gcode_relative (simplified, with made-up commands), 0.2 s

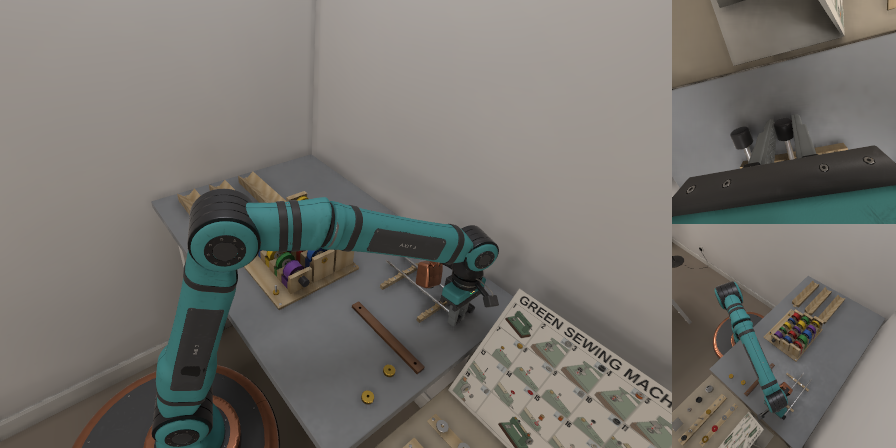R 767 -37 19, 3 -8 -100, -92 -39 0, 22. Camera 246 -585 811, 24 76 -61, 96 -26 6

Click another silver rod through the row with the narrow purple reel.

G91 G1 X-4.8 Y-1.5 Z16.5 A-0.3 B-0.3 C0.0 S12.5
